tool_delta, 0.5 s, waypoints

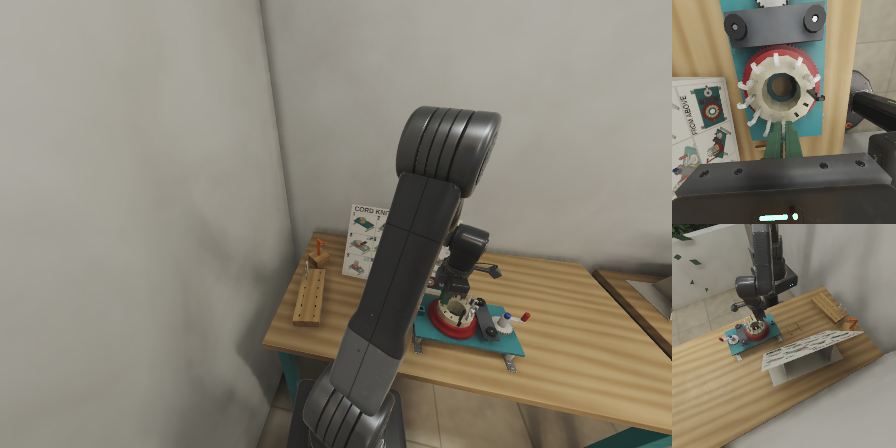R 332 591 448, -2 100 0, -20 -1 -98, 4. Base. Camera 1562, 0 57 82, 100 0 0

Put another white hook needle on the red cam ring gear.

R500500501500500500515 B500500500
